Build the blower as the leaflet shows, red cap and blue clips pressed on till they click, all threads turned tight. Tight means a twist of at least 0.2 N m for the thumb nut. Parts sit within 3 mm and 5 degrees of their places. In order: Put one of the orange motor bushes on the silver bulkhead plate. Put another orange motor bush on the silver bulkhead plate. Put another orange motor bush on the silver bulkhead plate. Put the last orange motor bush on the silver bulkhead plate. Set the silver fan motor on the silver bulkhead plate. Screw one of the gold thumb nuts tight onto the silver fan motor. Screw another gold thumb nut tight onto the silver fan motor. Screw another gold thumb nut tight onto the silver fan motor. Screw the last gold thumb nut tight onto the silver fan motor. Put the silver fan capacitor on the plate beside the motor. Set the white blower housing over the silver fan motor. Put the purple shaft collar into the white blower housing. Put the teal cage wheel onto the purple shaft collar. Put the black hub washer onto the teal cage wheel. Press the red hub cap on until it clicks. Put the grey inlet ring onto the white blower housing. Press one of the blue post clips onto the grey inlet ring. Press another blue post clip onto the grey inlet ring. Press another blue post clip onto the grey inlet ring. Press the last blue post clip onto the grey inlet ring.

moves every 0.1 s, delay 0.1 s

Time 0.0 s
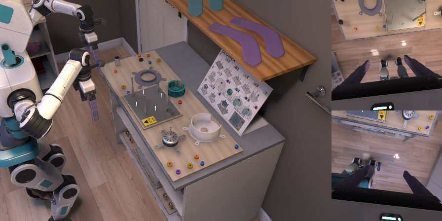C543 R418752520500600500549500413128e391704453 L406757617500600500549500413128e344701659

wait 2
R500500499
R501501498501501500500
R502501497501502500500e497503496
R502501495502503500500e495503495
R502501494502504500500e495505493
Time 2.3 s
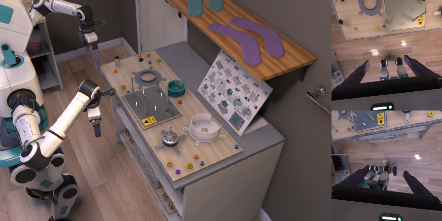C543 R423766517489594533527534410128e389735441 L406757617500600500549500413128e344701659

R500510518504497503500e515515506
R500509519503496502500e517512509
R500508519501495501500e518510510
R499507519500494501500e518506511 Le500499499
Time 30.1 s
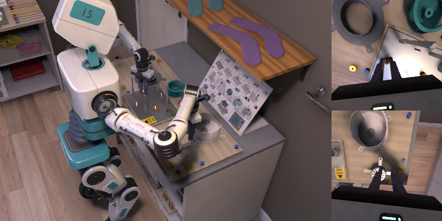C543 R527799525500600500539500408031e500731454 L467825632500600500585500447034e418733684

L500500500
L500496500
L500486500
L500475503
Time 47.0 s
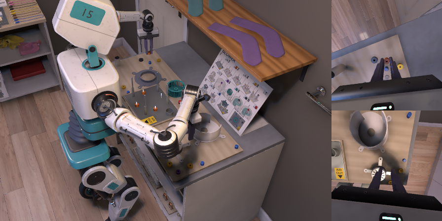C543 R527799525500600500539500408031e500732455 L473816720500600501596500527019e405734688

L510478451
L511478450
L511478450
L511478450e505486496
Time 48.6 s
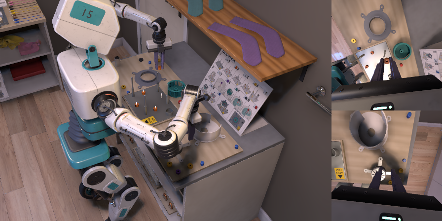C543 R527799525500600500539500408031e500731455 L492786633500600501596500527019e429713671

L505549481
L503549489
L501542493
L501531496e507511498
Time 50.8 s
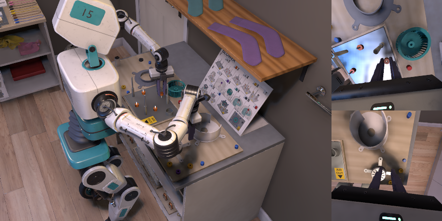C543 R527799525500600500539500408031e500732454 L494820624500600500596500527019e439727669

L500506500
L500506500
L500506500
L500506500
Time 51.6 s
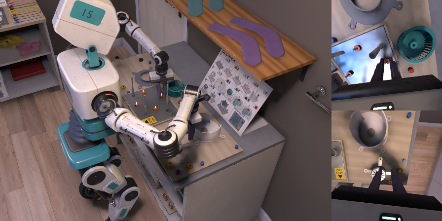C543 R527799525500600500539500408031e500732454 L494825624500600500596500527019e440729668

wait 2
R500500500500500500540 L500501500500500500512
R500500500500500500540
R500500500500500500540
R500500500500500500540
R500500500500500500540
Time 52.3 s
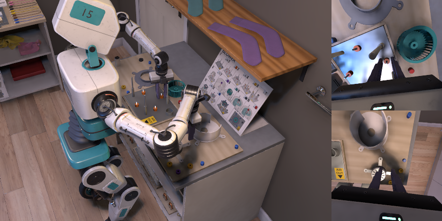C543 R527799525500600500539500408044e500732454 L494826624500600500596500527031e440730668

R500500500500500500540
R500500500500500500529
hold
hold
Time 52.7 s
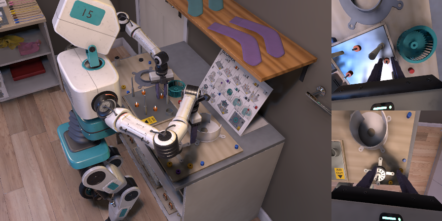C543 R527799525500600500539500408095e500732454 L494826624500600500596500527031e440730668

hold
R499497500 L500496500
R496490501 L500486500
R488486502 L499474500
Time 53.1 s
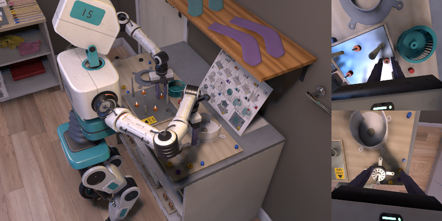C543 R527798525500600500539500408100e500732454 L494825624500600500596500527031e440729668

R474489504500501500500 L499462502
R465499506e497496498 L498454504
R467515506 L496450506
R476527504 L495448509e483474503
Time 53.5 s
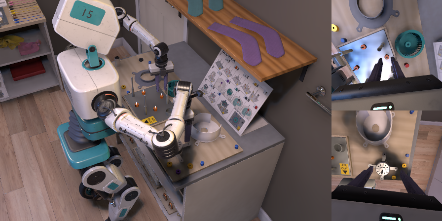C543 R515795527501600500538500408100e499730453 L493807625500600500596500527031e434720670

R488532502500501501500 L494449513
R497529501 L490456519
R500522500 L483472532
R500513500 L478488543
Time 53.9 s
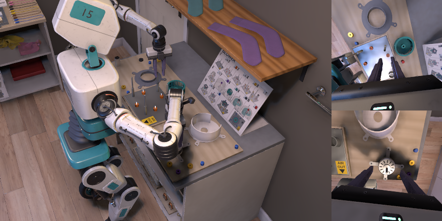C543 R510807528500600500537500407100e500733454 L490788631501600500596499527031e427713672

R500506500 L476500547
L476506547e462509520
L475511547e464511517
R500500500 L476514546e465514515
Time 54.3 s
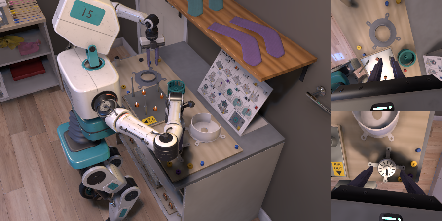C543 R510811528500600500537500407100e500734454 L480786650501600500596500527031e411716682

L476516546e465516513
L477516543e469515510
L480515538e475514507
L486514529e482510504
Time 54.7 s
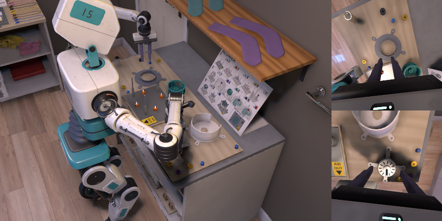C543 R510811528500600500538500407100e500734454 L468793672500600500596500527031e393724688

L492514517
L496512508
L498507503
hold
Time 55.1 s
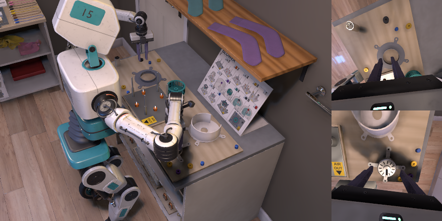C543 R510811528500600500537500407100e500734454 L465799679500600500596500527031e390726689

hold
hold
hold
R500508500
R501517500
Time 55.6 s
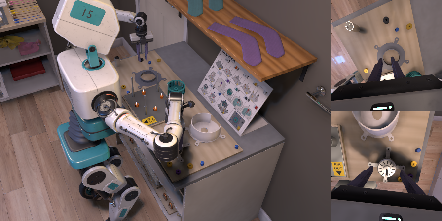C543 R510812528500600500538500407100e500735454 L465799679500600500596500527031e391726689

R501522500
R500523500
R499518500 L500501500
R500511500e502499503
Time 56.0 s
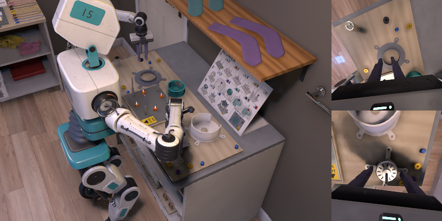C543 R510821528500600500537500407100e502737455 L465799679500600500596500527031e391726689

R500506500
hold
R500501500
hold
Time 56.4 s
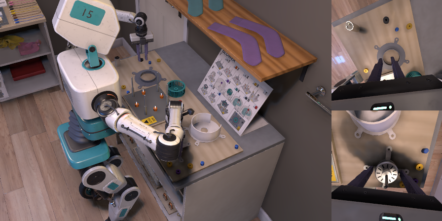C543 R510823528500600500537500407100e502736455 L465799679500600500596500527031e391726689

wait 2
R500500500500500500460
R500500500500500500460
R500500500500500500460
R500500500500500500460
R500500500500500500490
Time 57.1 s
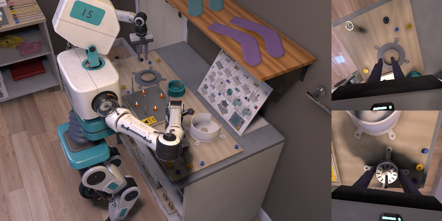C543 R510823528500600500537500407081e502736455 L465799679500600500596500527031e391726689

R500500500500500500490
R499495500500500500490
R499486502
R497474510
R493466522500499499500
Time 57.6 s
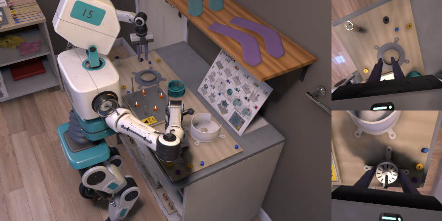C543 R510821528499600500537500407081e502736455 L465799679500600500596500527031e391726689

R488461533
R485463540
R483466544501499500500e519473543
R483468545e515472546
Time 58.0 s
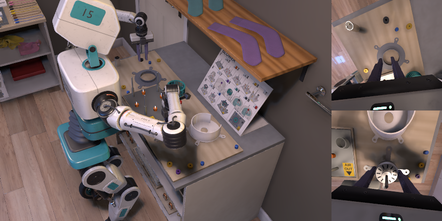C543 R505807540500600499538499408081e509728467 L465799679500600500596500527031e391726689

R483467545501499500500e511474547
R483468544e507476547
R483468544501499500500e503477547
R483468544e499478547
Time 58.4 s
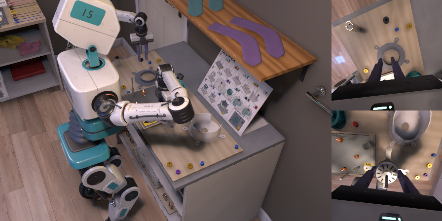C543 R497793562500600499540499408081e514714493 L465799679500600500596500527031e391726689

R483468545501499500500e496480546
R483469546e493482546
R482476547501499500500e490485549
R481485549e489490550
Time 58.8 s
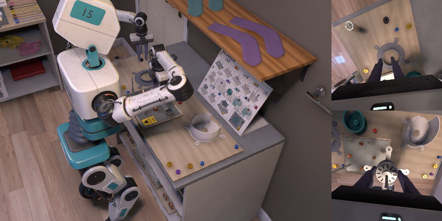C543 R489780582500600499541500409081e512707514 L465799679500600500596500527031e391726689

R480493551501499499500e487495551
R480497552e484499551
R483509545501499500500e485506545
R487527534e491514535
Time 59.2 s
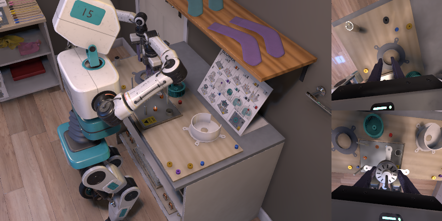C543 R481779602500600499542499409081e507706532 L465799679500600500596500527031e391726689

R493542523501499500500e496520527
R495549515e499523521
R497547509e501523516
R499540505e501520512
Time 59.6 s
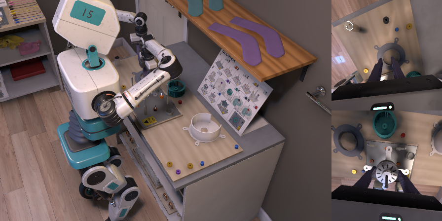C543 R476799614500600500543500410081e504717547 L465799679500600500596500527031e391726689

R500529502e501514507
R500519500e501510504
R500509499e501505502
R500502499e500502501
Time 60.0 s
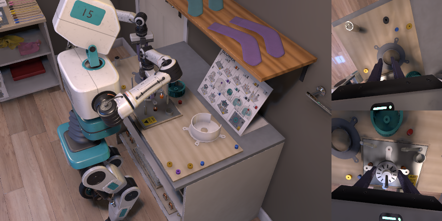C543 R476812615500600500543500410081e505722549 L465799679500600500596500527031e391726689

Re499500500
hold
hold
hold
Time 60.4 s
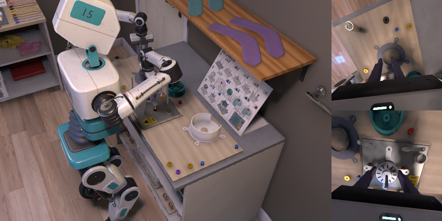C543 R476812615500600500543500410081e505722549 L465799679500600500596500527031e391726689

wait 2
R500498500
R501500500
R501501500
R500501500
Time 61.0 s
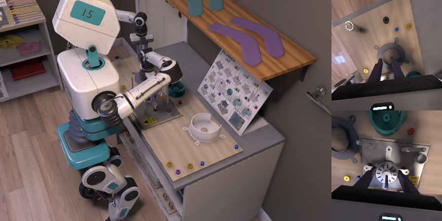C543 R477813615500600500543500410081e505723549 L465799679500600500596500527031e391726689

R499502500
R499502499
R500502499
R500502500
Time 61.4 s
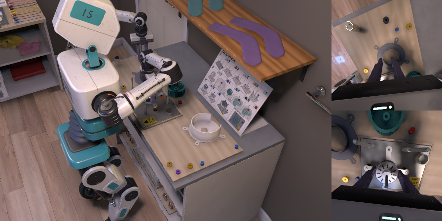C543 R477816615500600500543500410081e505724550 L465799679500600500596500527031e391726689

R500502500
R499502500
R499502500
R500502500
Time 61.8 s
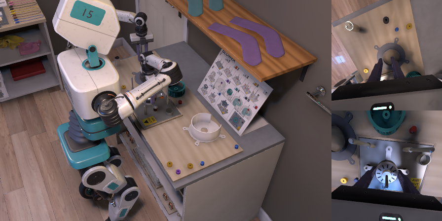C543 R476819615500600500543500410081e505726550 L465799679500600500596500527031e391726689

hold
hold
R500501499500500500510 L500500500500500500515
hold
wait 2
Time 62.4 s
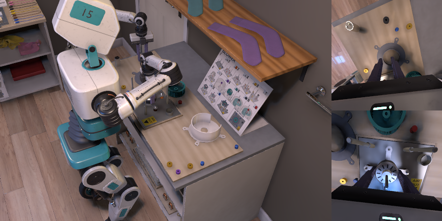C543 R477819615500600500543500410081e505726550 L465799679500600500596500527031e391726689

hold
hold
hold
hold
hold
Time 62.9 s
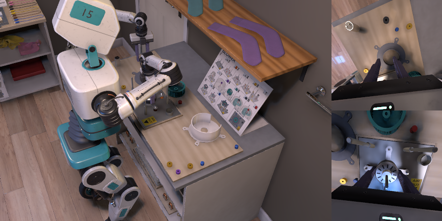C543 R477819615500600500543500410091e505726550 L465799679500600500596500527046e391726689

L500499500
R500499501
R500491501
R500480500
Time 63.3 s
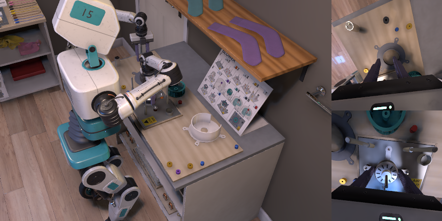C543 R477818615500600500543500410091e505726550 L465799679500600500596500527046e391726689

R500467500
R500457500e496476494 L500499499
R501451498 L497495497500498500500
R503450494 L493490493500496500500
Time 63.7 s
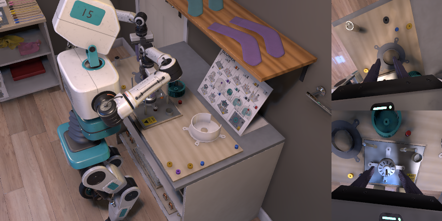C543 R477800615500600500543500410091e504716547 L464798678500600500596500528046e390726689

R510464480 L487497485500492500500
R519481465499501500500 L480508478500487500500
R525493456 L476516474500485500500
R526499454500501500500e516496452 L475519472500484500500
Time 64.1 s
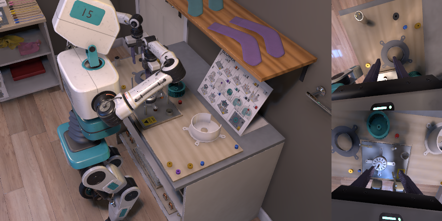C543 R484790602500600500542500409091e509711532 L457800670500600500590499544046e384728689

R525502453e513498451 L474520471499483500500
R525503453499501500500e511503451 L474520471499483500500
R526504454499502500500e508506451 L474520471499483501500
R526504454e505508450 L475520471500484501500
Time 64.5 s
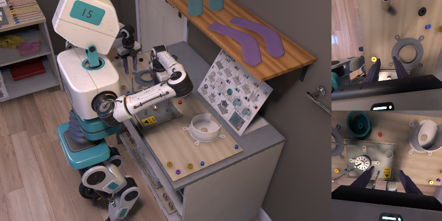C543 R495791582500600501540501409091e514712509 L445809657500600500575500566046e378732689

R526504453499501500500e501508450 L477519475500486500500
R526504453499501500500e497509450 L481518479499488500500
R525503454499501500500e494511451 L488516486499492500500
R526504454499501500500e491513453 L494514493500496500500
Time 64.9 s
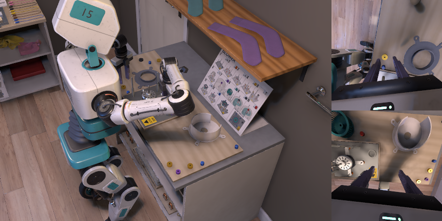C543 R507792561500600501539501408091e514716486 L437817648500600500563500578046e376734689

R526504454499501500500e488514454 L498509498
R526503453499502500500e485516456
R526503454e483517460 L500501500
R525504454e481517463
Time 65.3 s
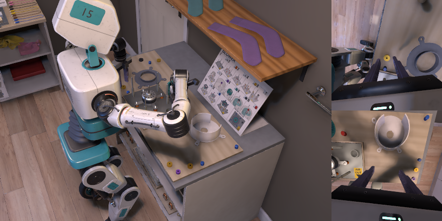C543 R518794541499600501537501407091e507724466 L437819647500600500562500579046e377735689

R522505459499501499500e482514470
R519506466
R513508478
R507511488
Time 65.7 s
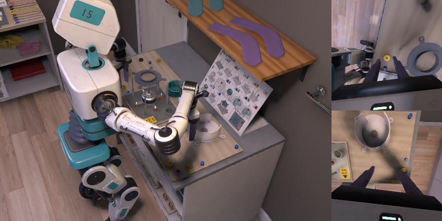C543 R526797526500600501537501407091e500730455 L437819647500600500562500579046e377735689

R503508495
R501503499
hold
hold
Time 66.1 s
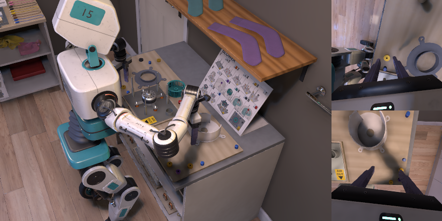C543 R527799525500600500537500407091e500731454 L437819647500600500562500579046e377735689

hold
L500503500500502500500
L500507501500504500500
L500513501500504500500
